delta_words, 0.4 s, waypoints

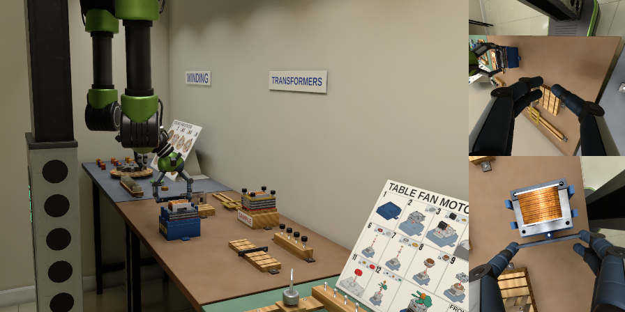R -198 407 1501, 11 97 -23, -94 3 -34, 89, tips 0 -53 145, 12 56 146, -12 50 147. L -367 348 1800, 29 76 -58, -34 64 69, 12, tips 0 16 145, 12 -14 146, -12 -14 146. Base. Camera 1340, 0 17 98, 100 -2 0

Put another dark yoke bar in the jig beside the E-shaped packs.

R up 1 near 2 close 15t500504500i500494500m500500500 L right 0 open 1t500500500i500500500m500500500 B500500500
